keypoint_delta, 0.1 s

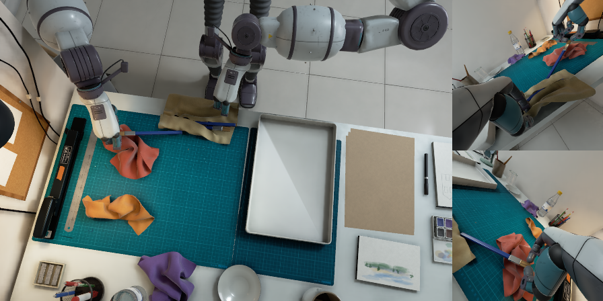R -327 970 345, -5 100 0, 19 1 -98, 1, tips 24 42 133, 27 72 135, 9 56 78. L -3 991 463, -7 100 -2, 25 3 97, 0, tips 22 -50 151, 29 -69 154, 6 -69 153. Base. Camera 1038, 1 96 29, 100 -1 0

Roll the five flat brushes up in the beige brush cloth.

R500500500501500496499500505t501507497i501494498m500500500 L500500500t501495498i501505499m500501500 B500500500
